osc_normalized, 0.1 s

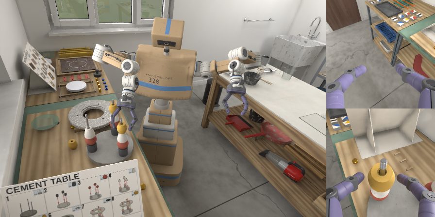R 605 -152 1004, 76 -1 -65, -1 -100 0, 58, tips 0 -37 146, 0 37 146. L 510 375 1103, 77 -1 -64, -1 -100 0, 52, tips 0 34 146, 0 -34 147. Base. Camera 1288 48 1634, -81 -2 -59, -9 99 8

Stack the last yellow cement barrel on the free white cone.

[-0.011, -0.003, 0.040, 0.000, 0.000, 0.000, 0.04, 0.000, -0.007, 0.000, 0.000, 0.012, 0.000, 0.000, 0.000, 0.000, 0.000, 0.000, 0.000, 0.17, 0.000, 0.000, 0.000, 0.000, 0.000, 0.000, 0.000, 0.000, 0.000]
